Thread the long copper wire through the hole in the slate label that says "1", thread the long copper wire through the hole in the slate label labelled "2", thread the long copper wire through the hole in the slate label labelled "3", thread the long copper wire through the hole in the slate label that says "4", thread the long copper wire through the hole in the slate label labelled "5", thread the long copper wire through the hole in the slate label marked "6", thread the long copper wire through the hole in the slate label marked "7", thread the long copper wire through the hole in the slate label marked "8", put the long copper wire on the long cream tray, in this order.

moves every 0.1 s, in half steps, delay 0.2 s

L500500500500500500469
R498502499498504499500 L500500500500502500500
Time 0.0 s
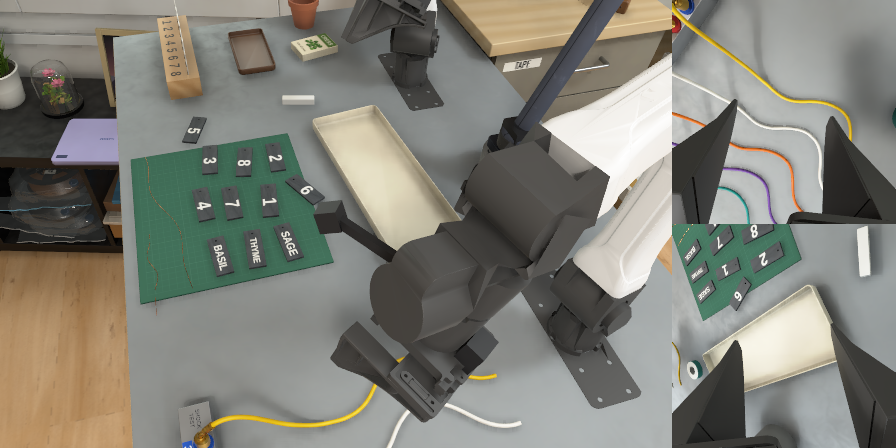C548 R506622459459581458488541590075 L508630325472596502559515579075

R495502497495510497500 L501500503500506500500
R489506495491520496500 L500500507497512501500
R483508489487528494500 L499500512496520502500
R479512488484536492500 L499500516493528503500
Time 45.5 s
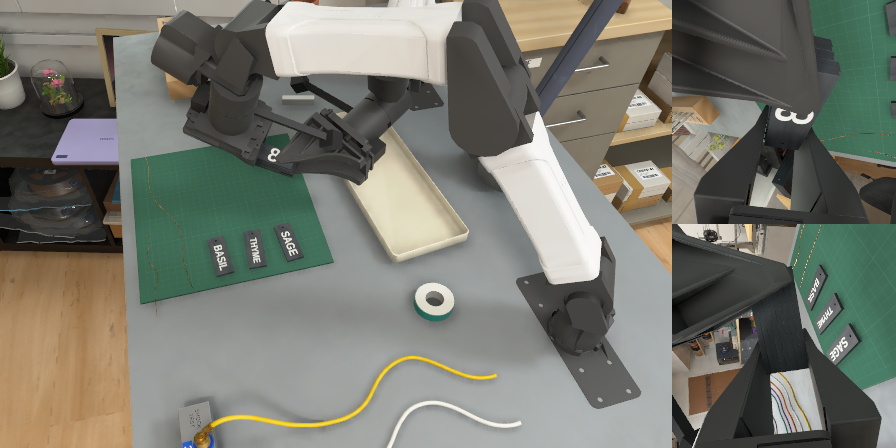C548 R482636399432532434501590543031 L472638406478587544473538412035

L497488501
L495482497502502501500
L493472493
L489462491
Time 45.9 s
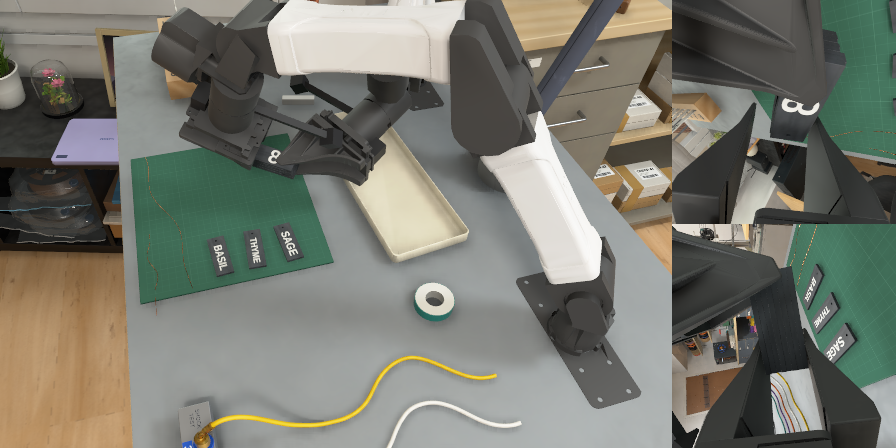C548 R481637400433533434502590543031 L472637406478586545473539412046

L491460489
L491460484
L490468476498504499500
L487480462494510501500
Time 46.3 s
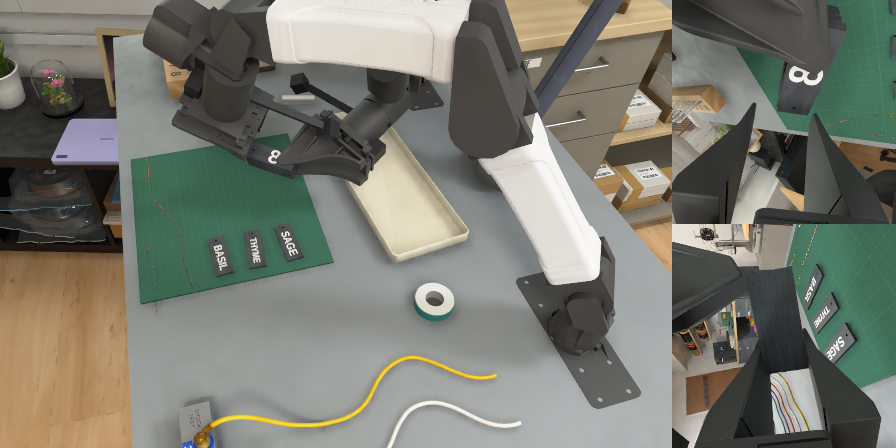C548 R481637400433533434502590543031 L470631405477586546471539412046

R493488500493502500500 L484496446493520507500
R488488504488506492500 L478508432492530512500
R480488508481512485500 L473522429492538516500
R474484514474518478500 L468532433492542519500
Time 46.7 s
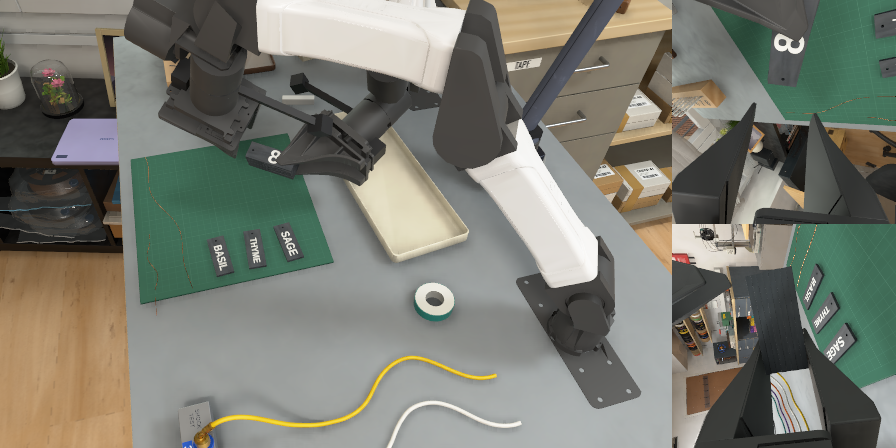C548 R481637400433533434502590543031 L469627399478587544467536413046

R469476513469520474500 L469542438489542519500
R468470512466522472500 L470546441489542519500
R466470511466522472500 L470552444491542518500
R469472510466522472500 L472554445491542518500
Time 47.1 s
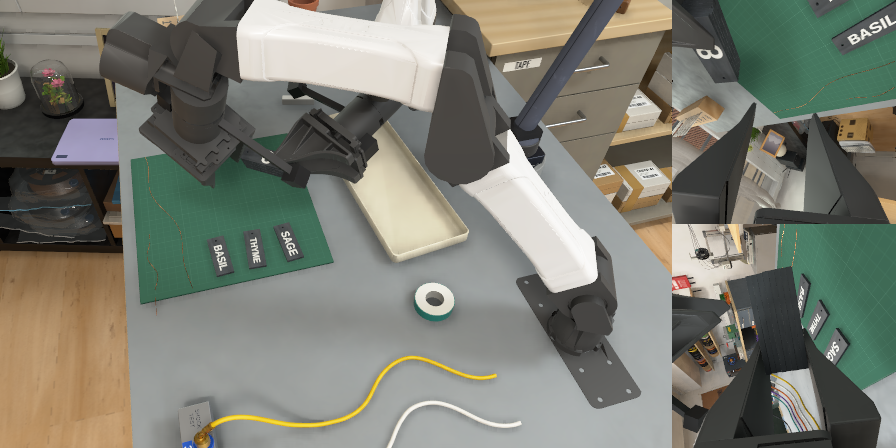C548 R479639402432537436515592537031 L465630389480587544447528420046

R469474510467520470500 L472556445491542518500
R469474510467520470500 L471556447491542518500
R469472510467522470500 L467564452492538516500
R469472510466522472500 L462570463494528513500
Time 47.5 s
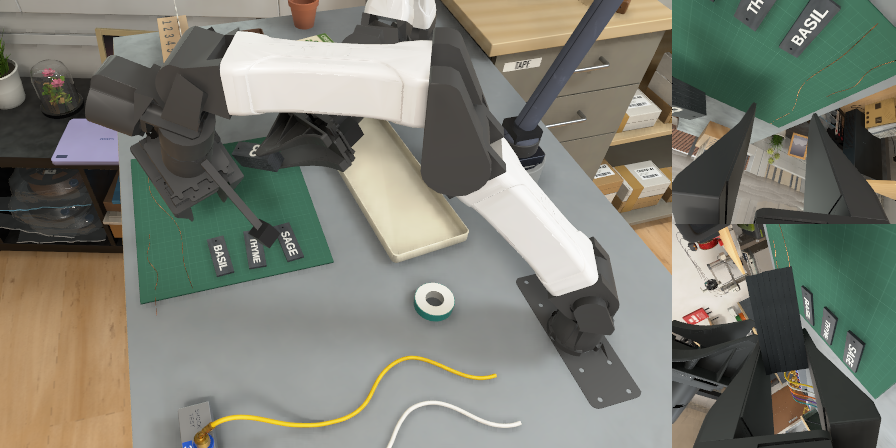C548 R474639406432542439540590518031 L459639378480588544424514437046

R469472510466522472500 L463570475497518508500
R469472510466520472500 L469562489498510503500
R470472509467520473500 L479544495
R470472509467520473500 L484522494
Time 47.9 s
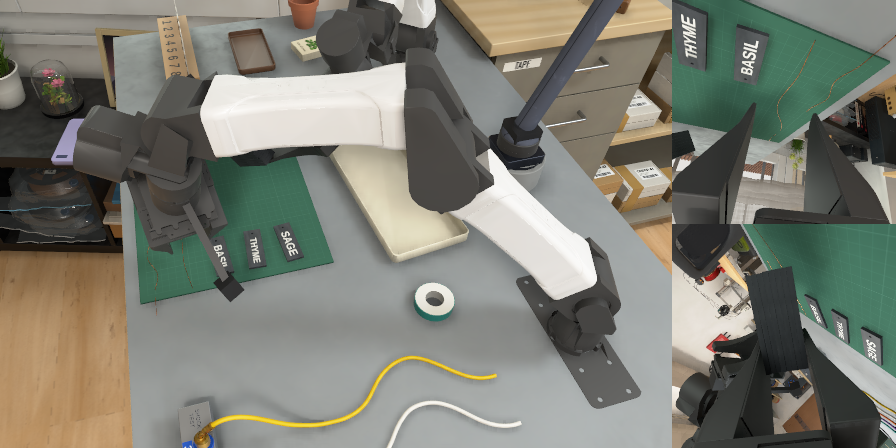C548 R470639409434547441559581499031 L453649371480588544413505451046

R468472508467522473500
R467472509466522472500
R468470508466522472500
R468470508466520472500
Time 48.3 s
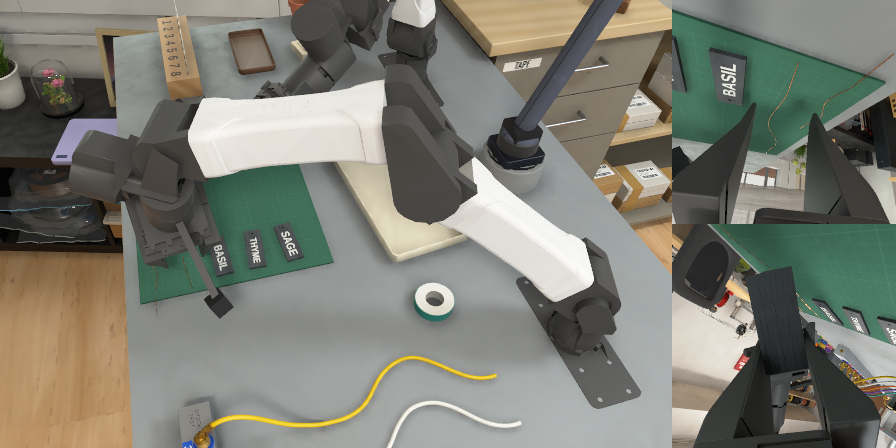C548 R466640412437552442572566480031 L451654371482588543412505453046

R467470507467520473500
R466472508467520473500
R466472508467520473500
R466474508467520473500
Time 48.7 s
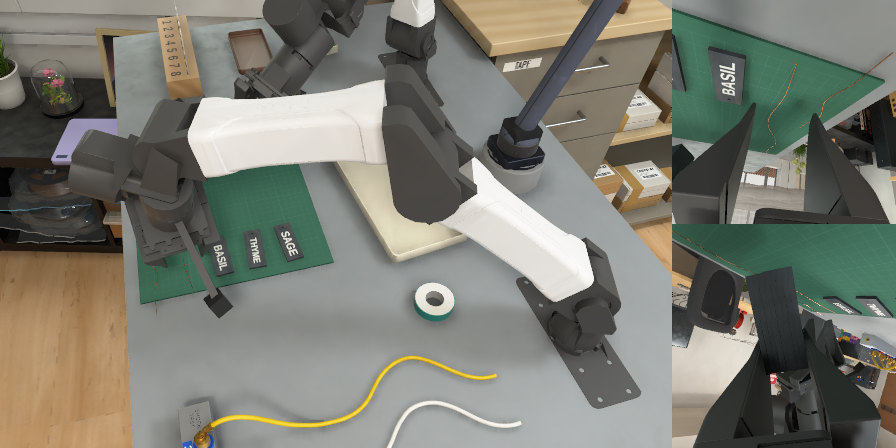C548 R463640415441556442580546462031 L451654371482588543412505453046

R466478508468520472500
R464480510468520472500
R464480510468520472500
R463480512470520473500
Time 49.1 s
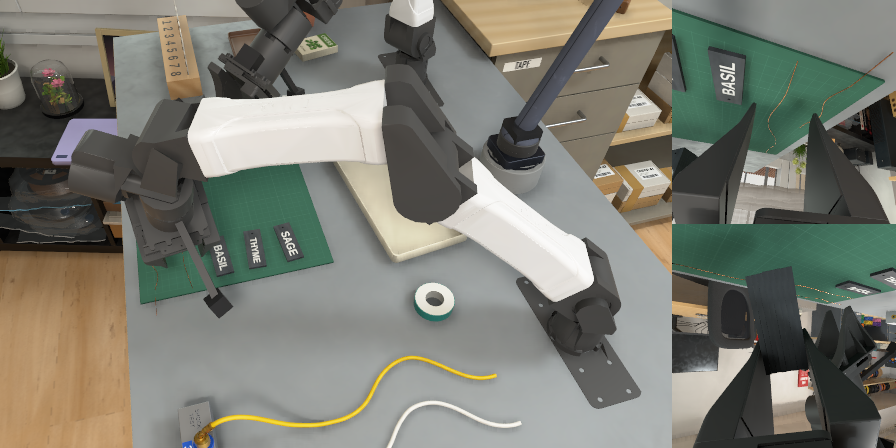C548 R459639418445558440581522447031 L451654371482588543412505453046

R463480512470520473500
R463480512470518473500
R466480511472516477500
R469480506476514482500
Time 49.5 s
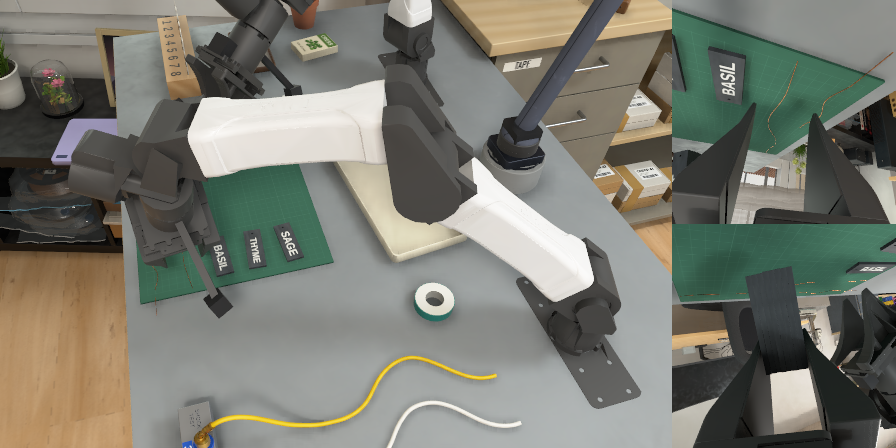C548 R455639421449560438576498435031 L451654371482588543412505453046

R476480500482508491500
R482480498488504497500
hold
hold
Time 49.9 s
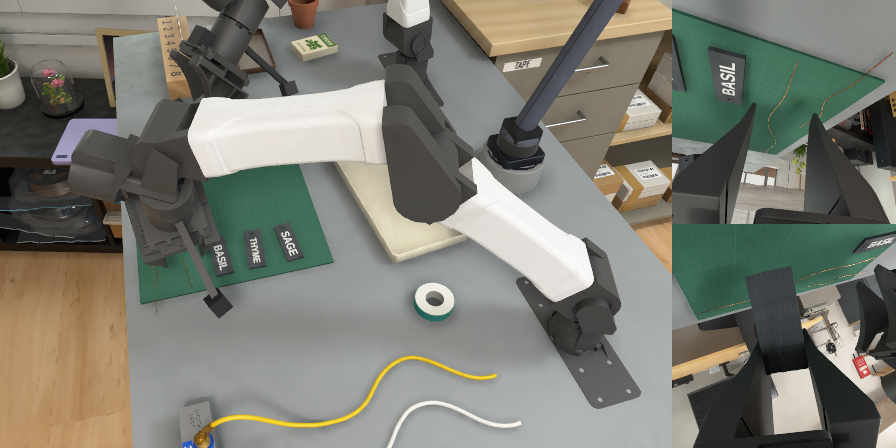C548 R451639424453561436569480430031 L451654371482588543412505453046

hold
L495504497500500500463
hold
hold
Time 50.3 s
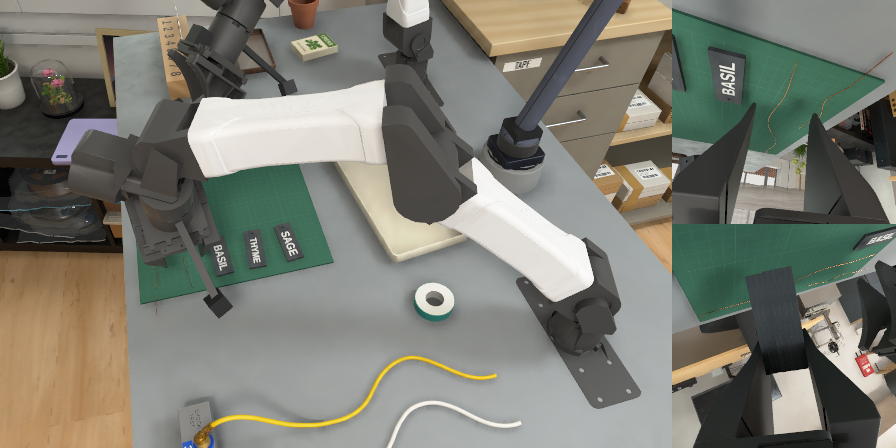C548 R451639424453560435568477430031 L451654371482588543412505453046

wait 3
L499506497
L500514500501500498500
L501524498
L502528497
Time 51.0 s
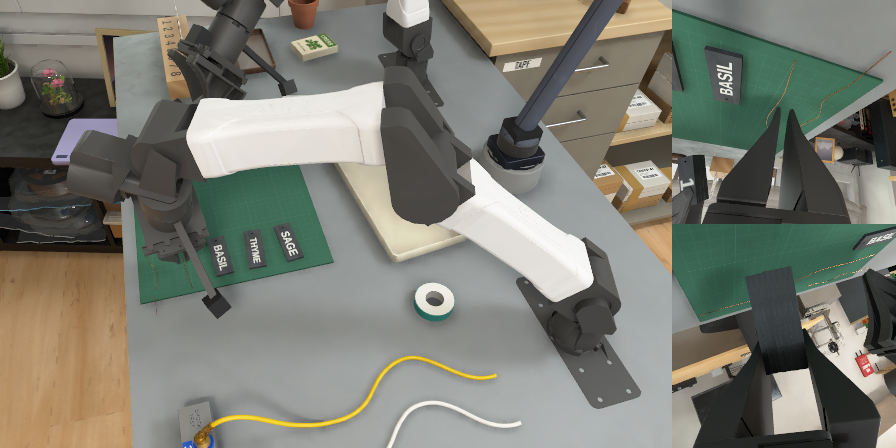C548 R451639424453560435568477430031 L450654371481588543412504453008

L503532499501500496500
L503528499
L501524498
hold
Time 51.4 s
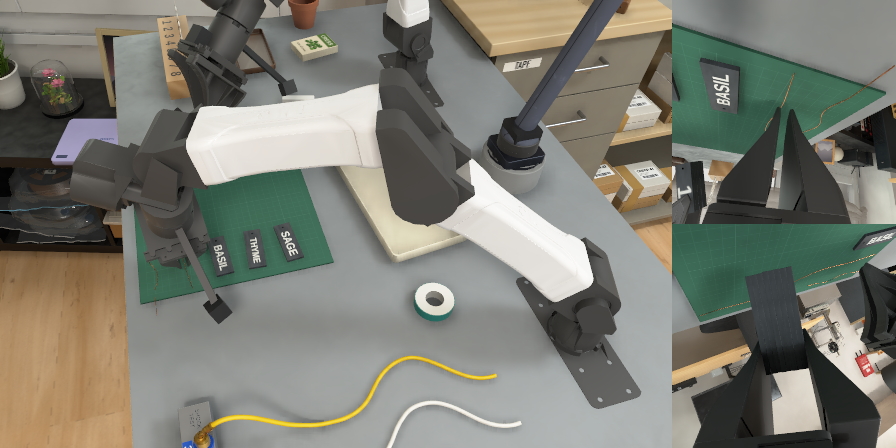C548 R451639424453560435568477430031 L450657371482588544412505453008

hold
hold
L502504501500500500500
L500502500499500502500
L501500496
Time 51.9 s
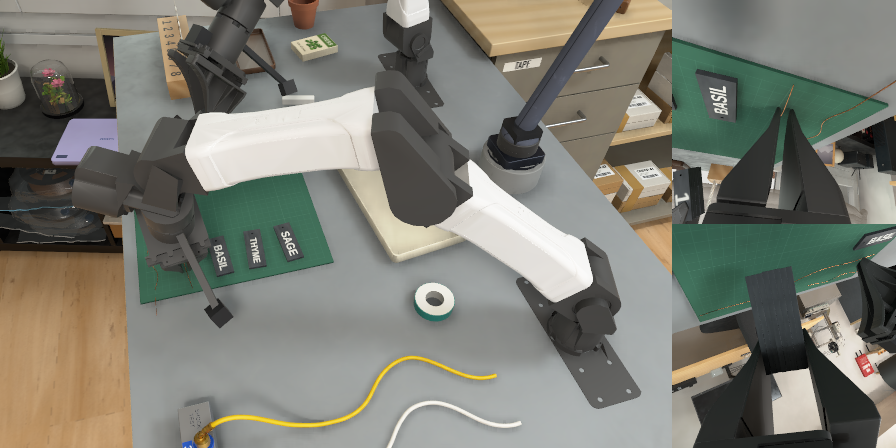C548 R451639424453560435568477430031 L450659371482588544412506453008

L501500496
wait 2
L501504498500500500497
L501508498
hold
L502508501
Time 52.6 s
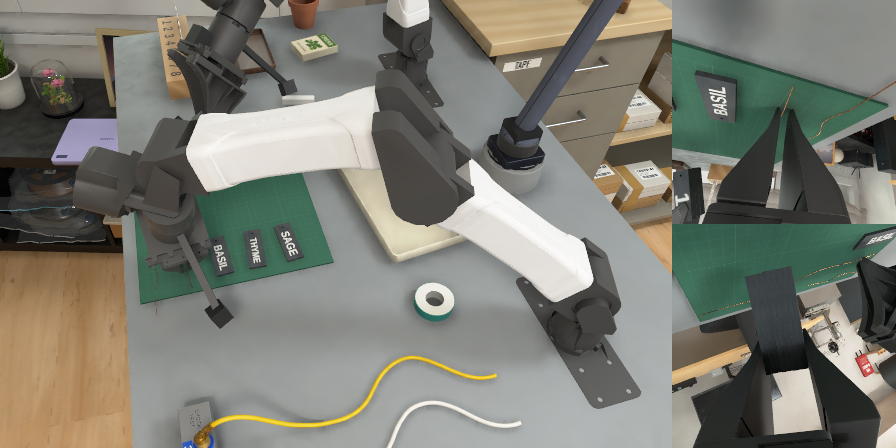C548 R451639424453560435568477430031 L450660371482588544412505453008

hold
L501510496
L502510489
L506508484
L508510474
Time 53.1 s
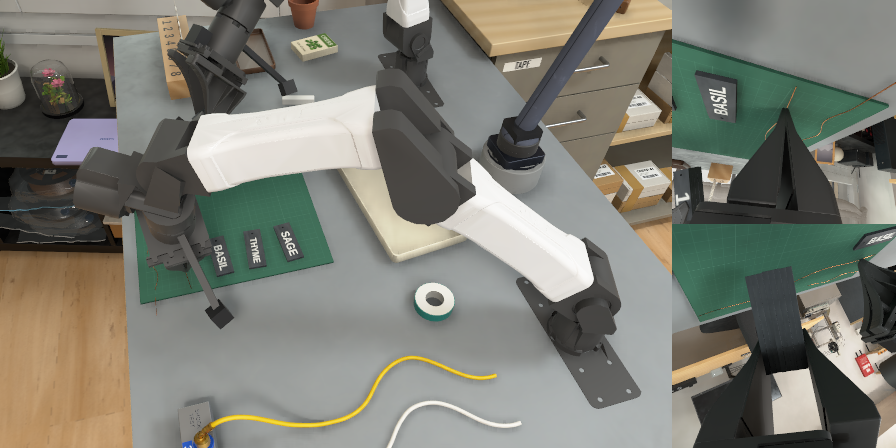C548 R451639424453560435568477430031 L450660371482588544412505453000

L512510465
L514510454
L519510447
L519510450
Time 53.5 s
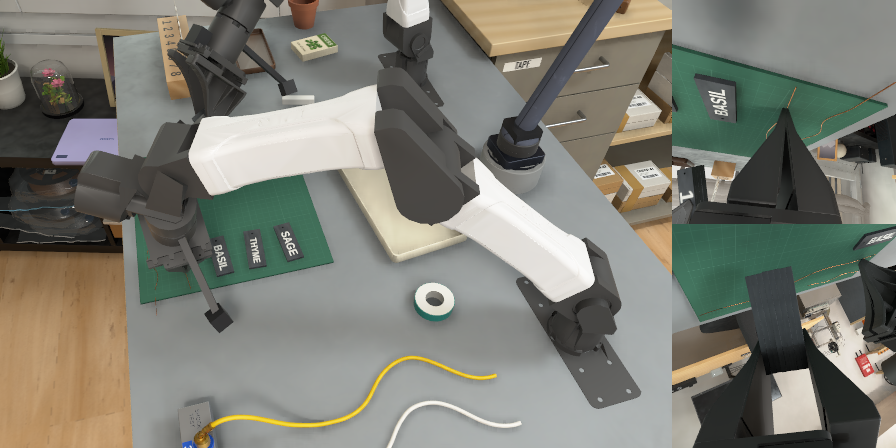C548 R451639424453560435568477430031 L450659371481587546411504454000

L517510456
L515510467
hold
hold
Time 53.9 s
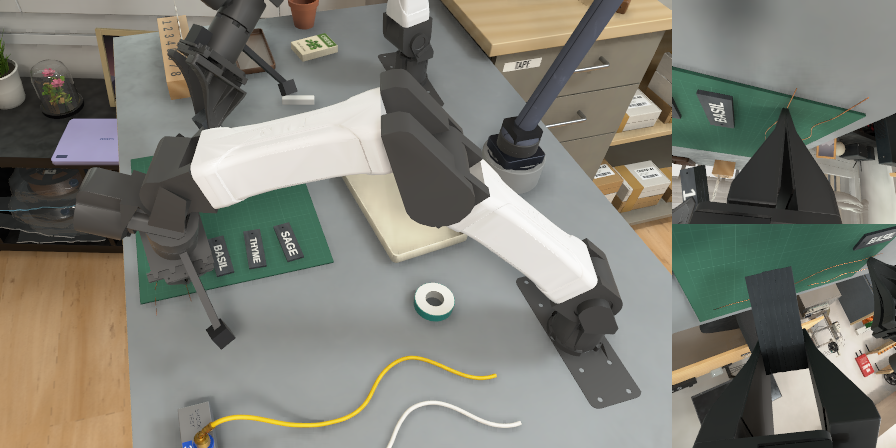C548 R451639424453560435568477430031 L452659365480586547411504455000

hold
L512508479492496494509
hold
hold
hold
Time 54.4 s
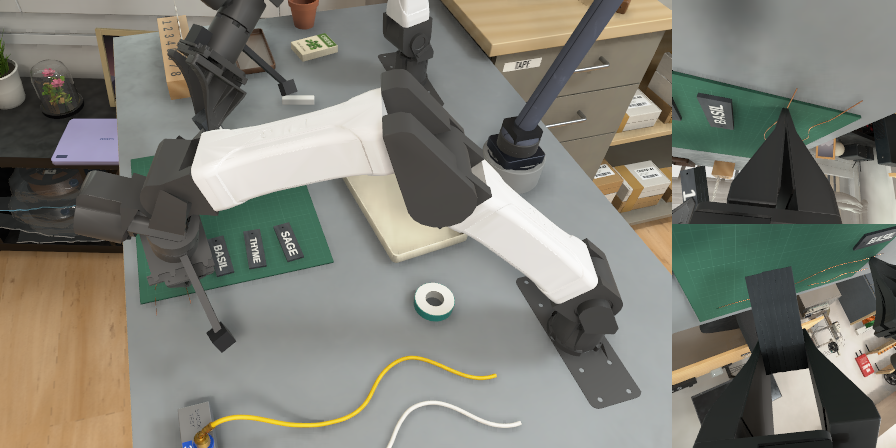C548 R451639424453560435568477430031 L452660364480586546411504454000

hold
hold
L516504484
L513496485
L516490480496498492500
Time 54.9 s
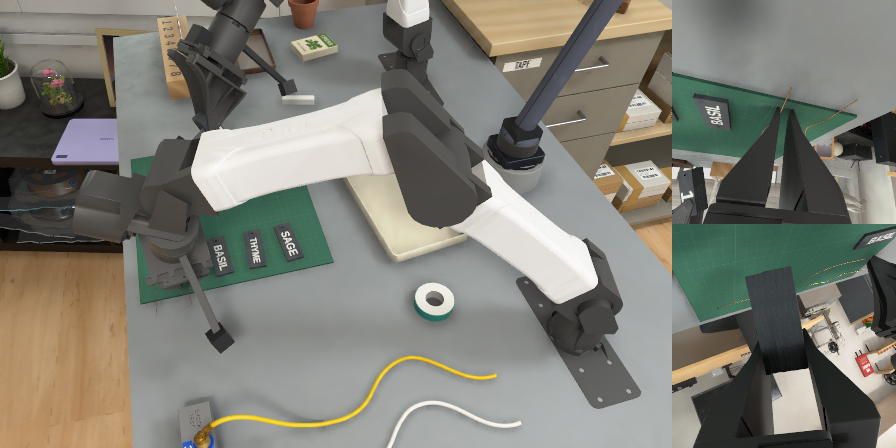C548 R451639424453560435568477430031 L451660364479587545411503454008

L519484472
L516486472
L511488481
L507490490498500499500
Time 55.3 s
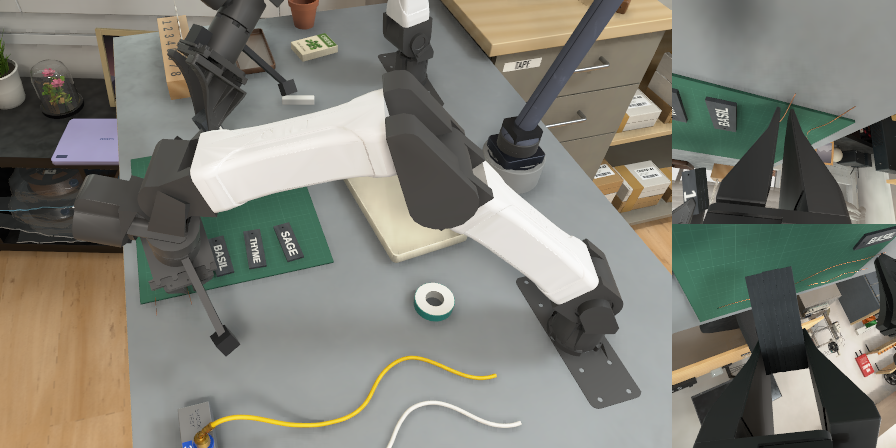C548 R451639424453560435568477430031 L454659362482588545412506454008

hold
hold
hold
L494502494499502502506
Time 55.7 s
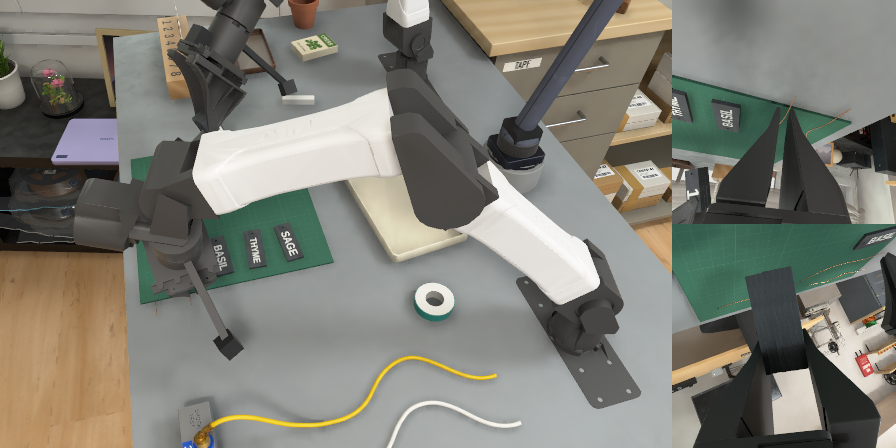C548 R451639424453560435568477430031 L455658360483588544412507454008

L493510493497504501500
L493518493
L496522492498502499500
L497520493
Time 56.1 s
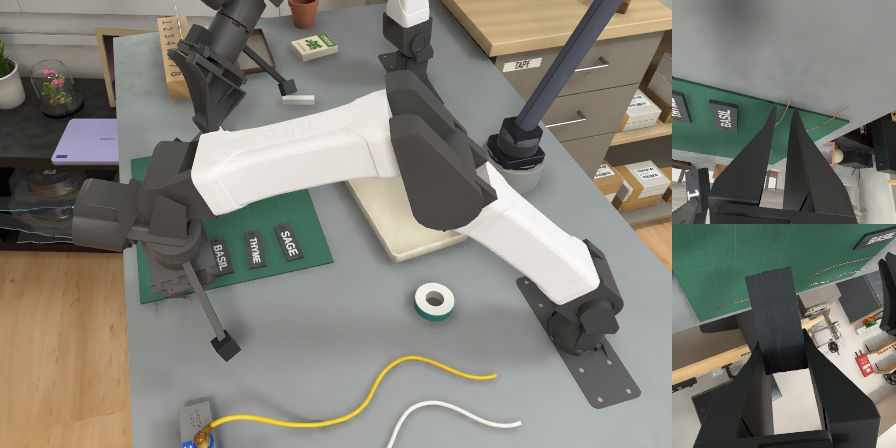C548 R451639424453560435568477430031 L454658360483588544411506455014

L498512496
hold
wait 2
L498506496500500500486
hold
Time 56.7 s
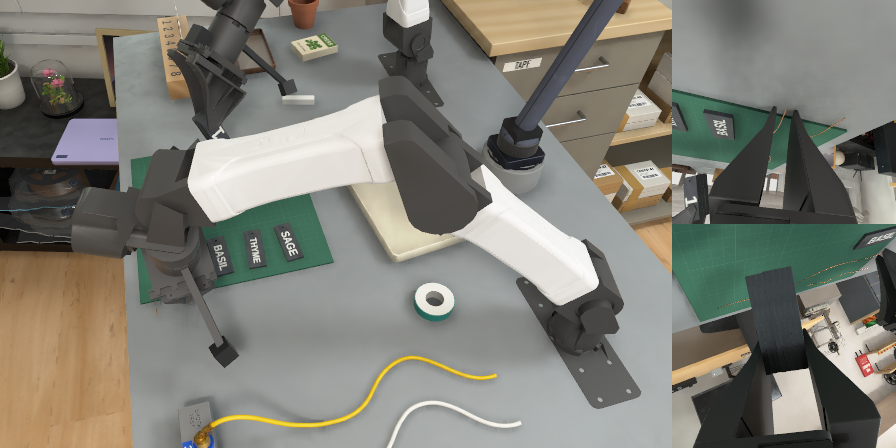C548 R451639424453560435568477430031 L454660359484588544411506455014

hold
hold
L499498497
L503482495
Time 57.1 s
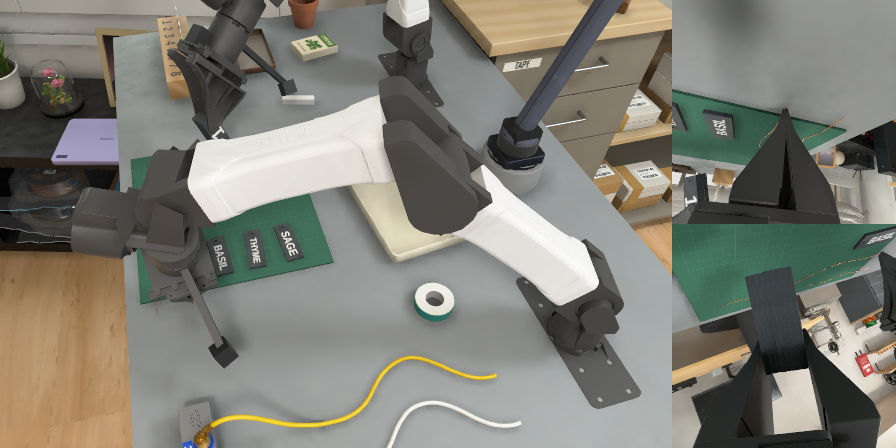C548 R451639424453560435568477430031 L454660359484588544411506455000

L511458491
L523430487498498499500
L541410486497494501500
L562406491494490501500
